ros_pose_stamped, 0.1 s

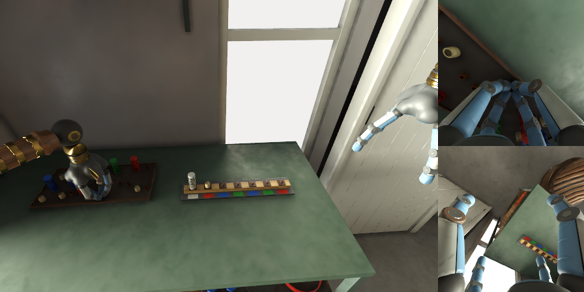R 628 -440 313, 0 0 -100, 0 100 0, 195, tips 0 -110 179, 109 0 179, 0 109 179, -109 0 179. L 610 523 32, 0 0 -100, -98 -19 0, 7, tips 0 13 179, 12 0 180, 0 -13 179, -14 0 180. Base. Camera 122 9 672, 79 8 -61, 10 -99 0
right_pose: {position: {x: 0.6276, y: -0.4398, z: 0.3134}, orientation: {x: 0.000, y: -1.000, z: 0.000, w: 0.001}}
right_gripper: {position: 0.1954}
right_thumb: {thumb_x: 0.0000, thumb_y: -0.1096, thumb_z: 0.1789}
right_index: {index_x: 0.1094, index_y: 0.0000, index_z: 0.1790}
right_middle: {middle_x: 0.0000, middle_y: 0.1094, middle_z: 0.1790}
right_ring: {ring_x: -0.1094, ring_y: 0.0000, ring_z: 0.1790}
left_pose: {position: {x: 0.6102, y: 0.5229, z: 0.0315}, orientation: {x: -0.773, y: 0.635, z: 0.000, w: 0.001}}
left_gripper: {position: 0.0066}
left_thumb: {thumb_x: 0.0000, thumb_y: 0.0132, thumb_z: 0.1789}
left_index: {index_x: 0.0122, index_y: -0.0003, index_z: 0.1797}
left_middle: {middle_x: 0.0001, middle_y: -0.0130, middle_z: 0.1786}
left_ring: {ring_x: -0.0137, ring_y: 0.0000, ring_z: 0.1799}
base: {forward: 0.0000, left: 0.0000, turn_left: 0.000}

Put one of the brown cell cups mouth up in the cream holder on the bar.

right_pose: {position: {x: 0.6276, y: -0.4399, z: 0.3133}, orientation: {x: 0.000, y: -1.000, z: 0.000, w: 0.000}}
left_gripper: {position: 0.0000}
left_thumb: {thumb_x: 0.0000, thumb_y: 0.0048, thumb_z: 0.1744}
left_index: {index_x: -0.0016, index_y: 0.0007, index_z: 0.1717}
left_middle: {middle_x: 0.0003, middle_y: -0.0018, middle_z: 0.1724}
left_ring: {ring_x: 0.0006, ring_y: 0.0002, ring_z: 0.1722}
